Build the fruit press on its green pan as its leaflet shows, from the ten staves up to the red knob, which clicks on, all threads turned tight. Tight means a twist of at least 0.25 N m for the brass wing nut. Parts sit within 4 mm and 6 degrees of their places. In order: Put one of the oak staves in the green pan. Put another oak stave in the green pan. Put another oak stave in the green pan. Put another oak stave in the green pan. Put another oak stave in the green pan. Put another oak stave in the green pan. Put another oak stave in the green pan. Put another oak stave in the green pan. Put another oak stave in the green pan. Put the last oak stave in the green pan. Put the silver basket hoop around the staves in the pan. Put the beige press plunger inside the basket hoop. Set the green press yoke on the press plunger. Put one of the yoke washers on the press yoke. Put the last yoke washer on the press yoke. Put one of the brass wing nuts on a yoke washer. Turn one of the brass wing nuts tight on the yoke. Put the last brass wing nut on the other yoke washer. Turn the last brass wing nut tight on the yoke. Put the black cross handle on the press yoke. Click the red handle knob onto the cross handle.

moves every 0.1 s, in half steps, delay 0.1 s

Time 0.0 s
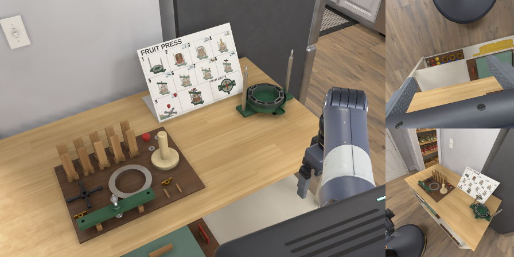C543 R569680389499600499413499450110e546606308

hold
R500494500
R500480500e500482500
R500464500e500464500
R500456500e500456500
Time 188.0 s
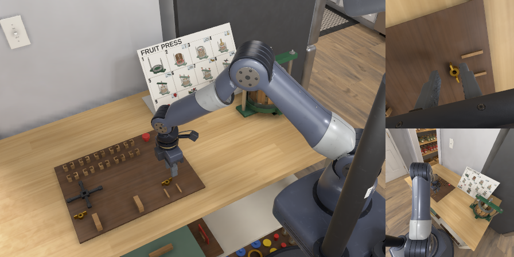C543 R473749458501600500551500414032e532630439

R487502487499488502500
hold
hold
hold
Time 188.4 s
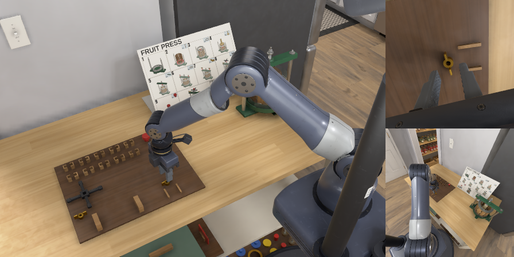C543 R470750455500600500559500419032e529632437

hold
R503500502
R505500504
hold
hold
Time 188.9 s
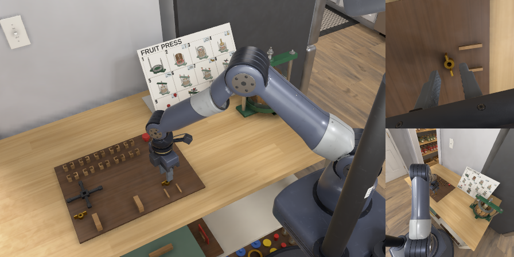C543 R470750456500600500558500419032e530632438

hold
R500522500500500500497
R498544499500502500500
R498546499
R500536500
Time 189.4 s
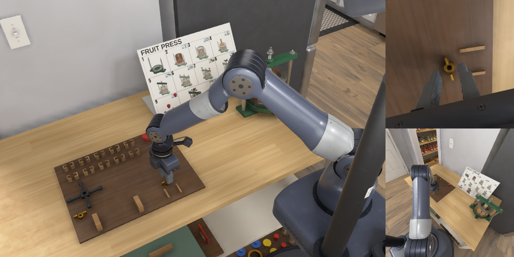C543 R470755456501600500558500418029e527636438

R502520501
hold
R503498500
hold
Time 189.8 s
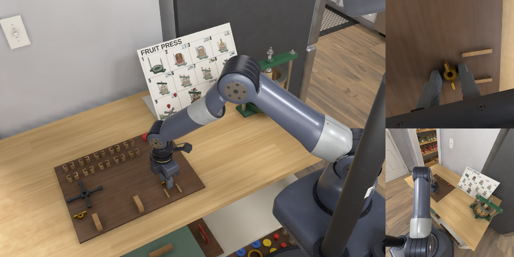C543 R469761456500600500558500418029e525639439

R503498500500500500479
hold
hold
hold
R503494500
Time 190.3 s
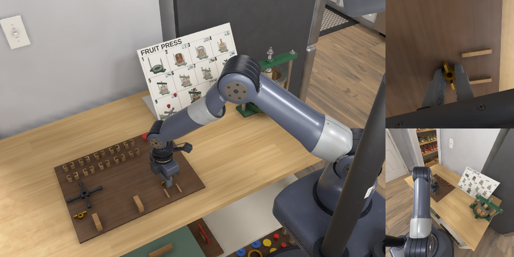C543 R470761456500600500558500418017e526639439

R503476500
R504456501
R516448512502504501500
R535452527500508500500
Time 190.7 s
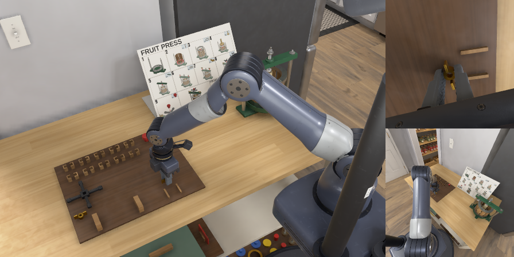C543 R470756456500600500558500418017e528636438

R560454550500514500500
R581456568500520500500
R591458576500524500500
R593460580500524500500
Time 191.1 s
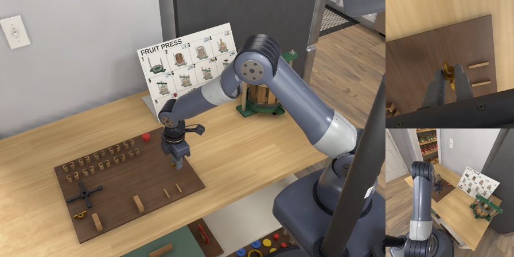C543 R481746467500600500549500413017e537626443

R594462581501524498500
R594462581501524498500
R593462580500524497500
R593462580498524499500
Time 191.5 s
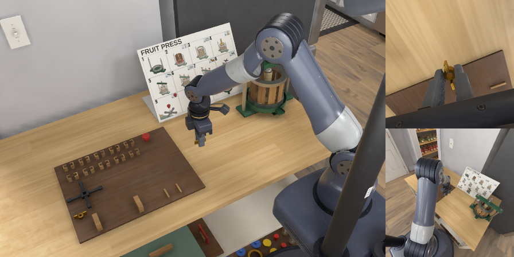C543 R501737484500600500532500405017e551617450

R593460580500524500500
R591460578501524498500
R591460578500524497500
R593460580500524497500
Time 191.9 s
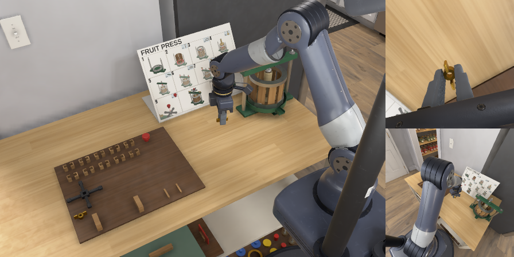C543 R521729502500600499514499401017e564612456

R594460578500524497500
R595460577500524497500
R592462577502522497500
R593462580502522497500
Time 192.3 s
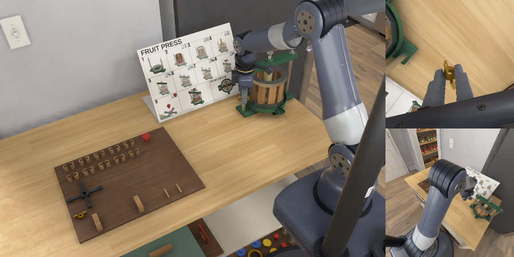C543 R541720519501600498496498400017e575610461

R593462580500524497500
R590462580500524497500
R584464584500524497500
R584464588501524498500
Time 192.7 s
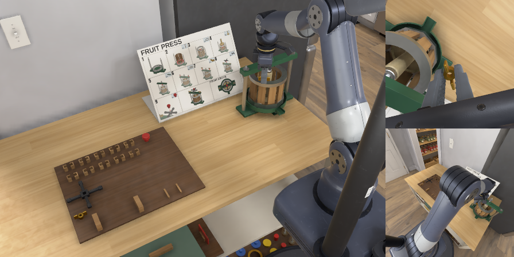C543 R561712537502600498478499402017e584612467

R580466593501524498500
R575468596503526500500
R566472597503524502500
R557472595503524502500
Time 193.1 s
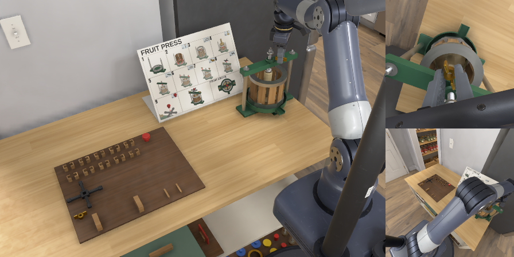C543 R579705558503600498460499408017e590620479

R543480579503518502500
R527486557503512502500
R513492528
R504496505502502501500
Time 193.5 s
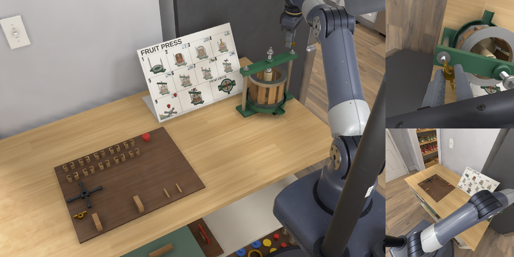C543 R589701576500600499447499415017e595635491

R498498499
hold
R500500497
R507508491
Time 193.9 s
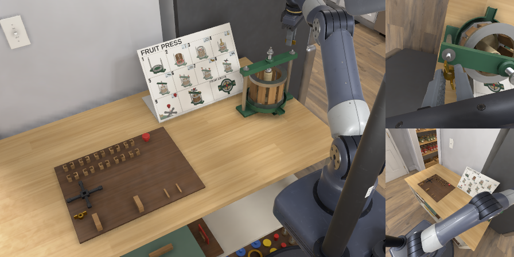C543 R589701577500600500446500416017e595636492

R517514485
R515516487
R507516491
R504514495
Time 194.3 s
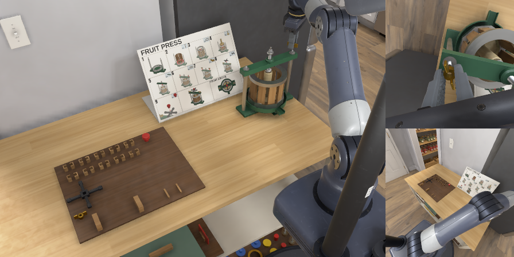C543 R591703575500600500447500415017e596633491

R502510497
R502510497
R501510498
hold
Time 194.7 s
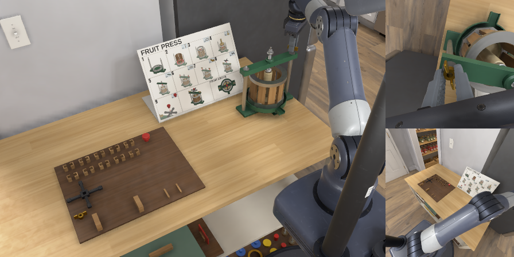C543 R592707575500600500447500415017e596633491

hold
R500500497500500500534
hold
hold
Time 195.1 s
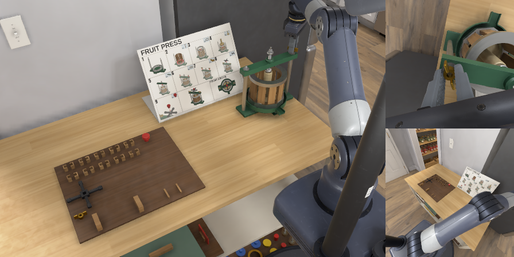C543 R592707575500600500447499415022e596633491

R501498498
hold
hold
R502496494
